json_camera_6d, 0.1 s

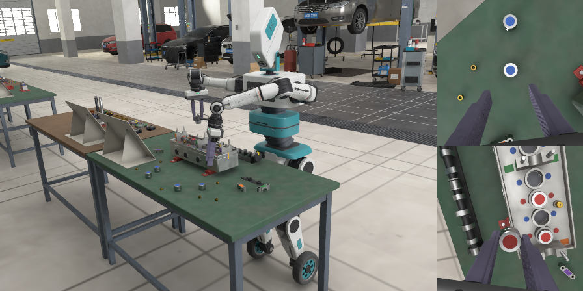R -120 -159 2268, 4 95 31, -94 14 -30, 33. L -45 72 1815, -15 95 28, -13 -30 94, 60. Base. Camera 763, -5 -95 -30
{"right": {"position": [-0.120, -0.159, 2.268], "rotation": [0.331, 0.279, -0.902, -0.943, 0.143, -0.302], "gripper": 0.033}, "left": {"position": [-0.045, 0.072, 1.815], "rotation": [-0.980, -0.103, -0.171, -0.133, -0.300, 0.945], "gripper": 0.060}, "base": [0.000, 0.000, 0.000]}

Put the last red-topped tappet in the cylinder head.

{"right": {"position": [-0.096, -0.146, 2.223], "rotation": [0.387, 0.261, -0.884, -0.921, 0.158, -0.357], "gripper": 0.023}, "left": {"position": [-0.077, 0.105, 1.824], "rotation": [-0.971, -0.130, -0.203, -0.158, -0.290, 0.944], "gripper": 0.060}, "base": [0.000, 0.000, 0.000]}
